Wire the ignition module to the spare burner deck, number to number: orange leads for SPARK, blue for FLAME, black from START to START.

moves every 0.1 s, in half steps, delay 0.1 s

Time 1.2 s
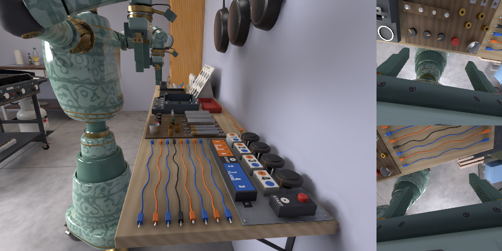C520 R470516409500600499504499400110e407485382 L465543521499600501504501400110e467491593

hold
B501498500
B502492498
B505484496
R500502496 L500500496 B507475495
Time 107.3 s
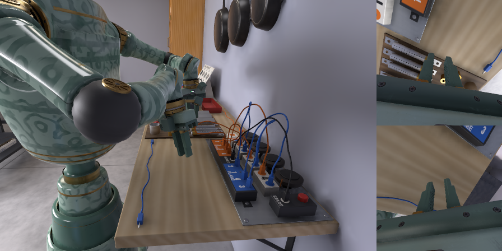C520 R502574385524596484571471436021e474522323 L506572465508600500405508469021e477516533

R457508437470478521500 L428516501531506511500
R458510439470478521500 L428518498533506510500
R459512442472478520500 L430520497533506510500
R463514445472478520500 L435520497531504511500
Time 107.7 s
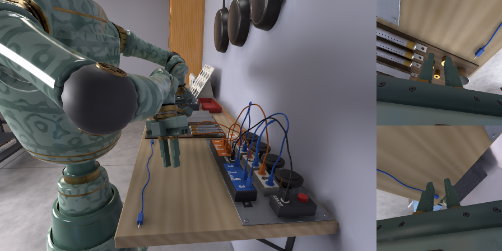C520 R493576372515593467584470454021e474517319 L491575465502597522403508475021e484515525

R465516448470478521500 L439522497531504511500
R467518452470478521500e505498504 L445524496533506510500
R470520457472480520500e508496510 L450524496531506511500
R472520461472480520500e517486518 L453524494531506511500
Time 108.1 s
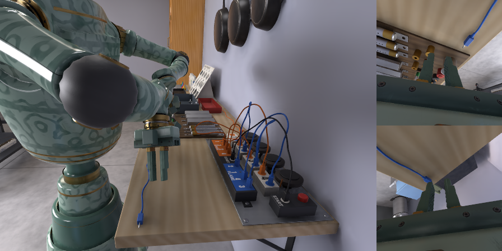C520 R486579361509586450594476475021e474515318 L478579464497590544402506481021e493515510

R475520466471478518500e520488523 L459526493530504509500
R477522470472478520500 L465526494530504509500
R481522474474480519500 L469526494530506509500
R483524477474480519500 L474528494530506509500
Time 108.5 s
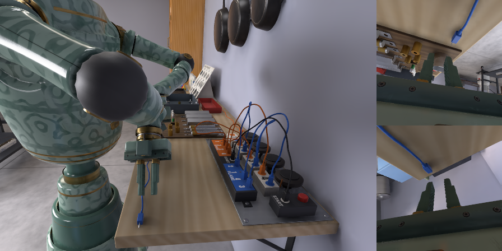C520 R481584353507575434599486494021e478514323 L469585463494577563401504486021e498517492

R485528481475480516500 L480530493525504509500
R490532485482486512500 L485534494519502506500e487534455
R493528492489492508500 L489528497511502503500
hold
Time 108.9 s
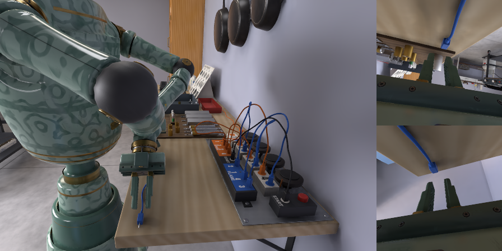C520 R478590349508563423600498509021e480518330 L465592462493563577401501490021e497522477

hold
L500500500500500500500
hold
hold
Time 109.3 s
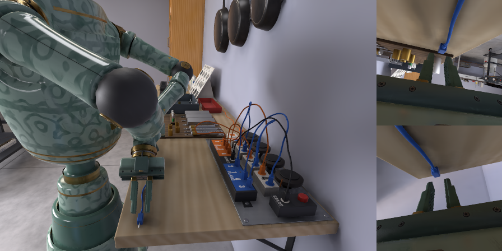C520 R478592349508561421599500510021e479519331 L465593462493562578400500490021e496524476

R499510503 L498508501
R498520505500498500500 L496518502500502500500
R497520504 L498520501
R498516501 L500516500
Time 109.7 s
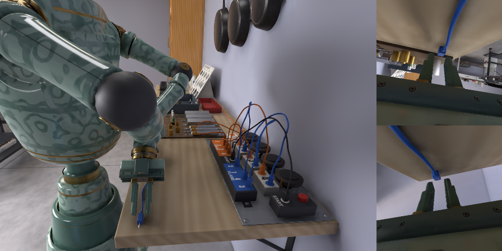C520 R477594349508561422599500510021e479521331 L464595462493561579400500491021e496525476

R498510501 L500510500
R500504500
L500502500
R500500500
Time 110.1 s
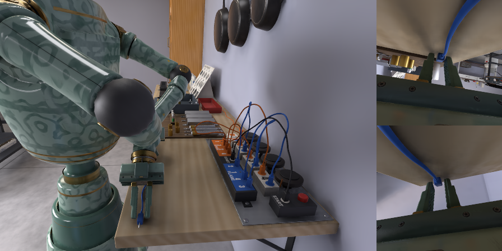C520 R477597349509561422599500511021e478523331 L464598462493561579400500491021e495527476

hold
R498500501500500500479 L500498500500500500479
hold
hold
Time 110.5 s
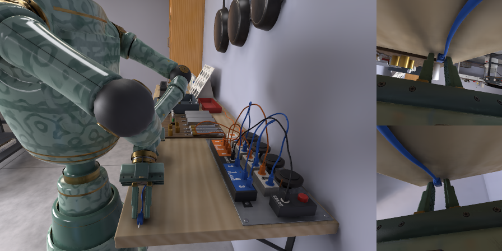C520 R477597349509561422599500511012e478523331 L464598462493561579400500491012e495527476

hold
R500496500 L500496500
R505476502504502498500 L504476500497500499500
R510454506506506494500 L515454499494498497500e518462515
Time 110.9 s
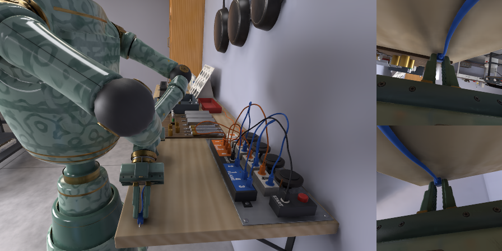C520 R477596349509562422599500511012e478523331 L465597462493562579400500491012e495527476

R520442512512512489500 L529444498485496494500e521452539
R526444515519518485500 L538444500477494492500e517452557
R530452518523524480500 L547450499475492491500
R531458519525524479500 L552456499474492489500
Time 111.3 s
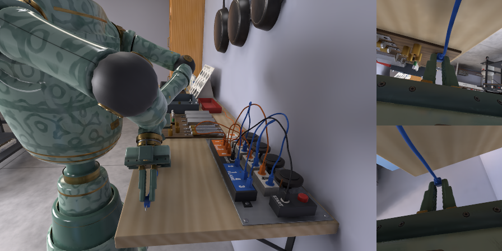C520 R482585352507570429600490500012e480514328 L471586461494572569401503488012e499518484

R534460520523522480500 L555460500474492489500
R538460523523522480500 L560460501471492489500
R541460525525524479500 L566460500471492489500e482486576
R544462526524524478500 L571462500474492489500e479494571
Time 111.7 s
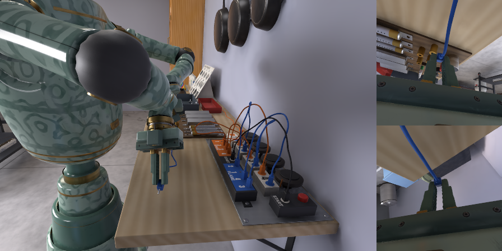C520 R490576357507581441595478480012e479507322 L484577461496585553402508480012e498510499

R545464528524522478500 L573464501474492489500
R546466530525522479500 L577466499473494488500
R549466530525522479500e493496488 L578466501473494488500
R549470532525522479500e494504494 L578470501471492489500
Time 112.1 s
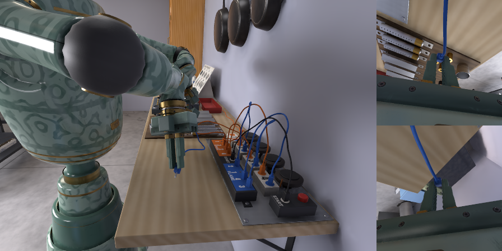C520 R499569363511589456586469459012e477504318 L500570461500594535404510473012e494509513

R549474532525522479500e496506497 L575472500471492489500
R548476533525522479500e497506499 L575476500473492488500
R547480531525522479500e497510499 L572480499473492488500
R546482530524524478500e498512501 L570482498471494489500
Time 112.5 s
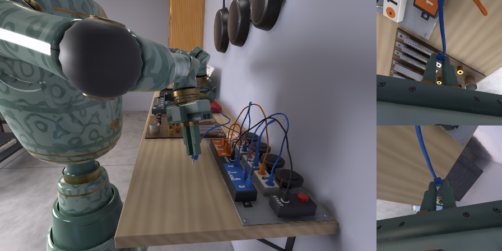C520 R510563370518594470573467440012e477505317 L516564461506599515407511465012e488511521

R544486531524524478500 L567486498471494489500
R542490532525522479500 L564490497471492489500
R541494530525522479500 L557496496473492488500
R538500527525522479500 L553500496473492488500
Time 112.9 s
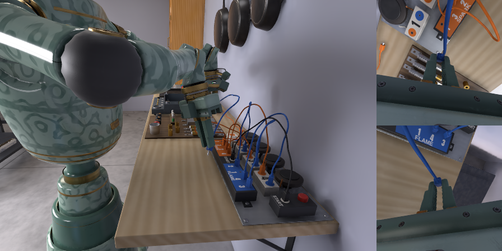C520 R519561376528594483556469423012e476507318 L531562461514599495410510457012e485515524

R537504526524522478500 L548504496471492489500
R535506526525522479500 L543508495471492489500
R532510526525522479500 L537512493471492489500
R530514522524522478500 L534516491472492490500
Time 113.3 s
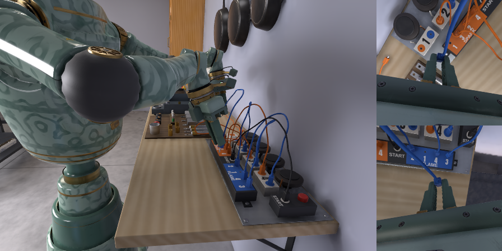C520 R527562382540591495538478410012e475513318 L541563461523594476414508450012e481520527

R529520523526522477500 L529520491472492490500e473536505
R528524521527522478500 L526524490471492489500
R530530522525522479500 L525532491471492489500
R535538522523522480500 L524540489474494489500
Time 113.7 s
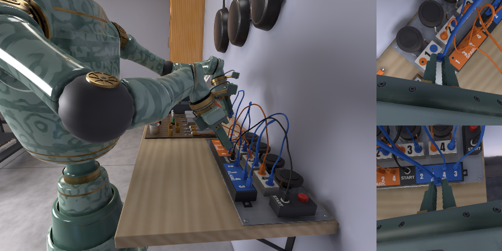C520 R534566387554584503520491402012e473520319 L548567459531586459417503444012e476527528

R542554523516514487500 L525554487482496492500
R545564521510506492500 L524566482489498497500
R538556516503502496500 L518558483
R525540509 L511540487
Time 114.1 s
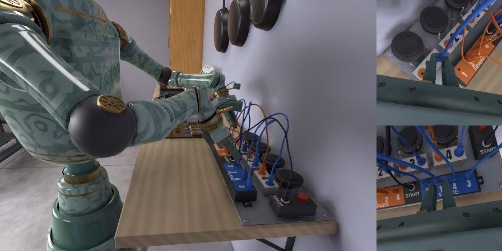C520 R543578391561579506510500401012e471529324 L553579457536579450419500442012e473534525

R511520503 L503520494
hold
hold
hold
hold
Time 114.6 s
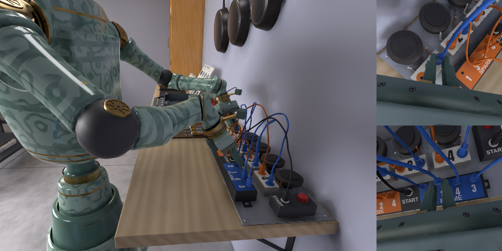C520 R545582392561579506510500401012e472531328 L554583456536579450419500442012e473537522

R496506500 L497508499
R492514502 L496516497
R496518502 L500518496
R505518502 L504518495
R504526500 L503526496
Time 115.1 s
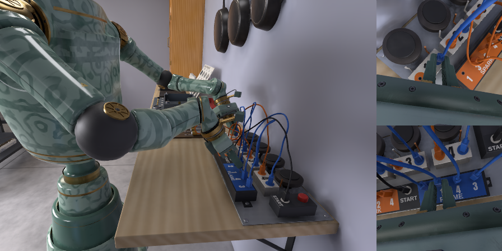C520 R545584392561579506510500401012e471532328 L554586455536579450419500442012e473538521

R499534498 L499534498500498500500
R499540498e497510506 L499536498
R499542498e498508505 L499538498
R500536500 L497534499
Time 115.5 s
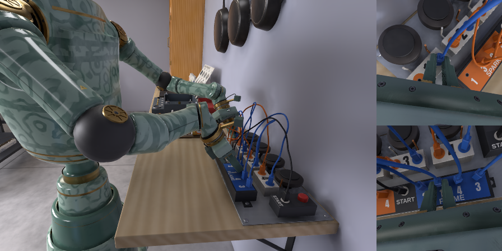C520 R545588392563577506510499401012e470534329 L554590455538578450420501441012e472540519

L497532499
R500522500 L499520498505502504500
R500508500 L499508498
R500502500 L499502498
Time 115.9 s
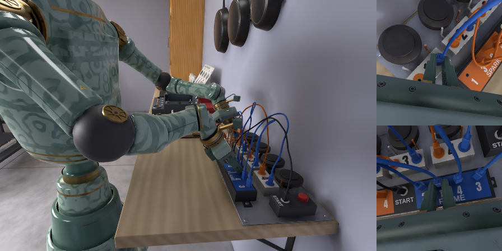C520 R545588392564577506510499401012e471534329 L554590455538577450420501441012e472540519

R499498498 L499496498
hold
R499496498
L497496499
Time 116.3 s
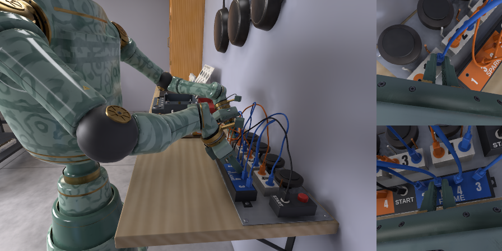C520 R545588392562579506510499401012e471534329 L554590455536579451419500441012e473539520

hold
L497498499
hold
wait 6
R499498498502500499510 L497498499500500500510
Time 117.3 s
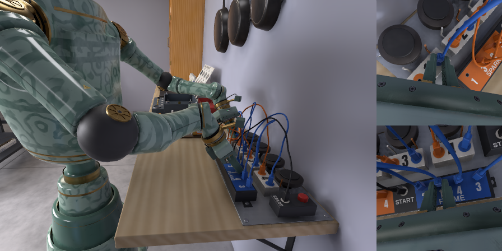C520 R545588392561579506510500401012e471533329 L554590455537579451419501441012e473539520

R499498498502500499509 L497498499500500500509
R497498499
R491490500 L495488507
R481476499 L487466518
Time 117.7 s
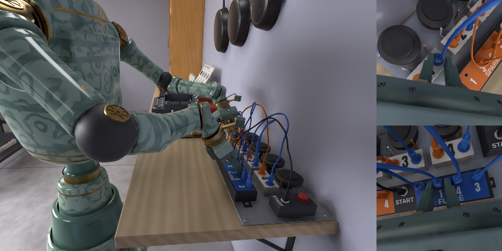C520 R545588392561579507510500401021e471533328 L554590454537579451419501441021e473539520

R473464496 L479452525497496504500
R470462496 L477450529491490509500
R475468496 L480460527487482514500
R479476495 L485470522485478519508
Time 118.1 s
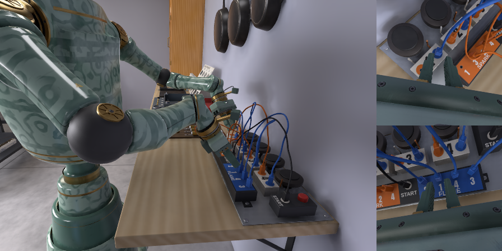C520 R541581391561579507510501401021e470532325 L551581459536579450421497438021e470535526

R482480496 L485476519485474522500
R484480495 L487478518482474521516
R484480495 L485480519482474521500
R481482494 L486480521482474521524
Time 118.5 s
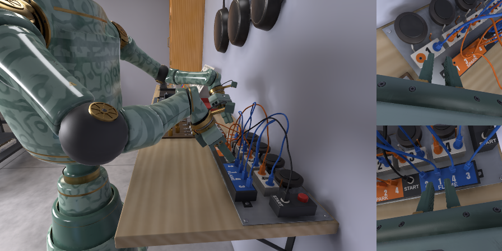C520 R537577390561579507510501401021e469531322 L548576464534578448436479426021e468532531

R479482495498500501500 L486480524482474521500
R480482493 L484480525484474520508
R479480491 L483482527485474522500
R476480490 L481482528483474523507
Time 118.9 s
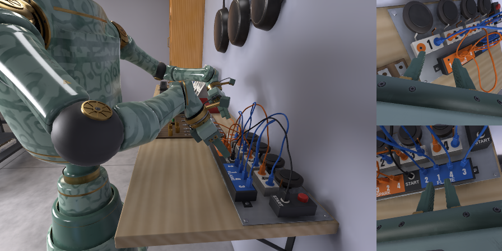C520 R533573389561579506510500401021e468530320 L545571469533576445456460419053e464528536

R475480491 L482482530482474521500
R474480489 L482482535484472520500
R471480489 L479482537484472520500
R470478487 L478484539482474521500
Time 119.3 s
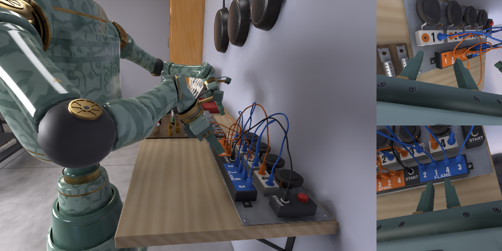C520 R527568387561579506510500401021e466528316 L541568475532575442481445419060e460524542

R468480488e491486480 L477484542483474523500
R469478485 L477484545483474523500
R464478483 L475484550484476520500
R459476479 L472486557486480517500
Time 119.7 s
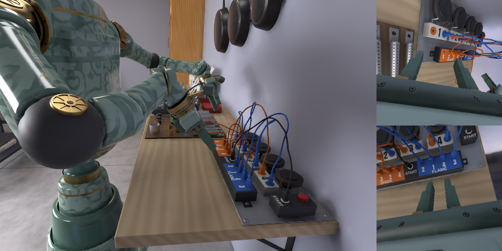C520 R521564384561579506510500401021e464526312 L536564484532573439507434425060e453517548

R462478480 L474486553491486512500
R469484485 L479490541497492506500
R481490490 L487494526
L494498510500500500500
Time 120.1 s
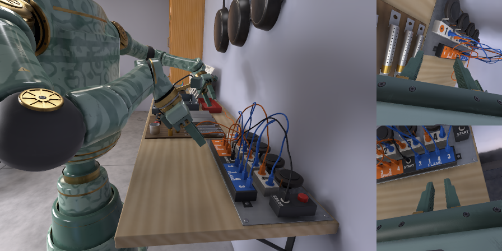C520 R513560380561579506510500401021e460524307 L531562495533571438521430431060e446508553

hold
L500500500
hold
hold
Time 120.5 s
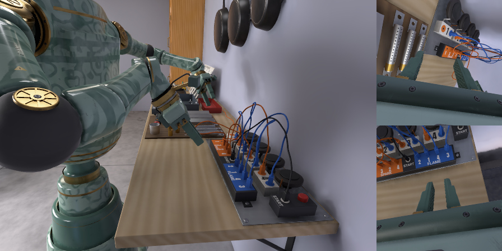C520 R513559380561579506510500401021e460523306 L531562497533571438521430432060e445507553

hold
L498500501
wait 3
B499502498
B497508492
B494517484
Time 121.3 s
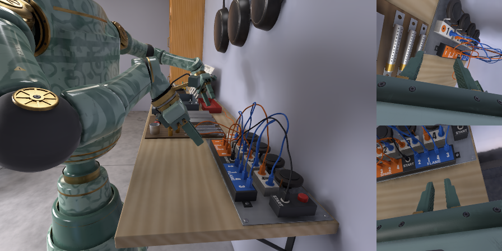C520 R512559379561579506510500400021e460523306 L531562496533571438521430431060e445506554

B492526477
L498500505 B490532471
B489537466
B488540463
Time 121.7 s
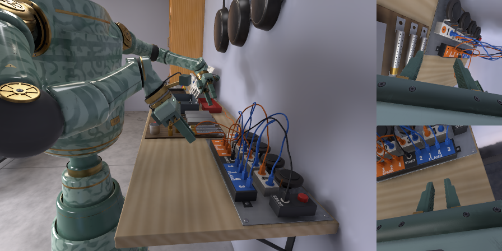C520 R507559384561579502503500400021e450523313 L534562499528571436516430430060e452506561

B487542462
B487541463
B488539464
B489534468
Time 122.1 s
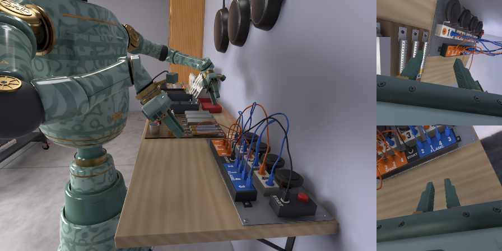C520 R499559391561579495491500400021e435523327 L538562503521571433508430429060e464506573

B491528474
B493521481
R499500498 B496513488
hold
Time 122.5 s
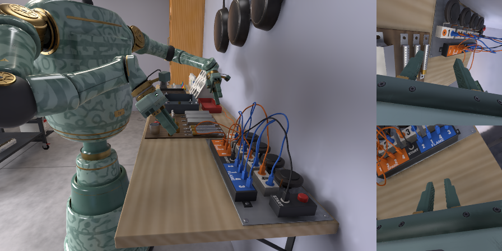C520 R494559396561579490484500401021e425523337 L542562504516571431503430428060e473506581

hold
hold
hold
hold
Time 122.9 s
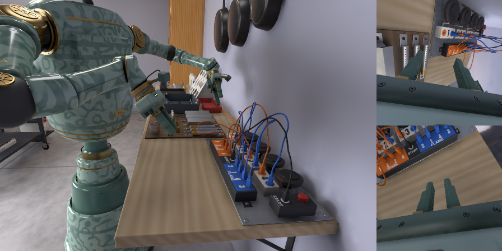C520 R494559395561579490484500401021e424523338 L542562504516571431503430428060e474506581

L511512496497492506504
L522524490494484515507
L523526488491478521500
L520522491490474524504
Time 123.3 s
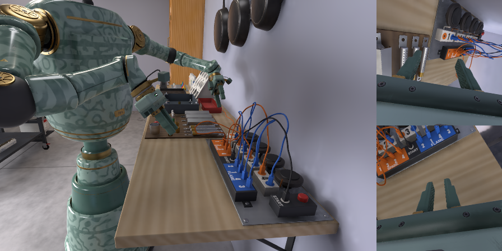C520 R494559396561579490484500401021e424523338 L545565503516570431513429431067e476510579

L517518493488472525500
L517518493488472525503
L515518494488472525500
L515516494489472526503
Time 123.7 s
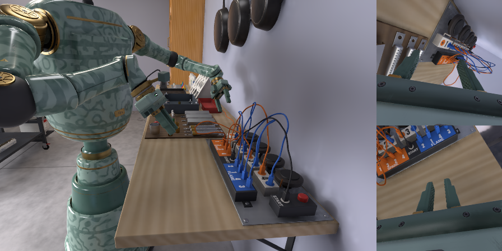C520 R494559396561579490484500401021e424523338 L549569501517568428539428442074e478515577

L516516496489472526500
L515518494488472525504
L515518494488472525500
L516518496491474525503
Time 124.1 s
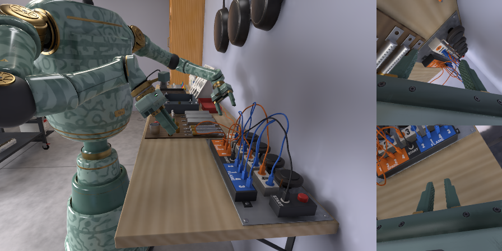C520 R494559396561579490484500401021e424523338 L552573500520565427563434459081e479518574

L513516495489474526500
L513516495488472525500
L514518497488472525500
L512516498490472524500
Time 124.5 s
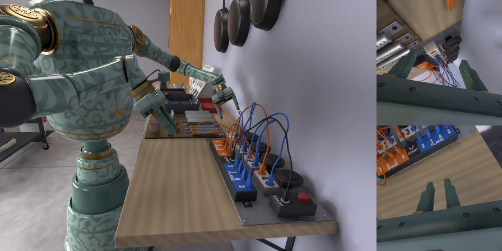C520 R494559396561579490484500401021e424523338 L555577499522563426581446478084e481521572

L514516497490472524500
L511516496489472526500
L511516496489472526500
L512514498488472525500
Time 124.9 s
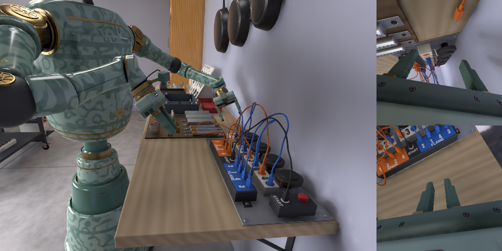C520 R494559396561579490484500401021e424523338 L558581498526562426592462500084e482523570

L511516499488472525500
L511516499489472526500
L512516498489472526500
L511516499488472525500
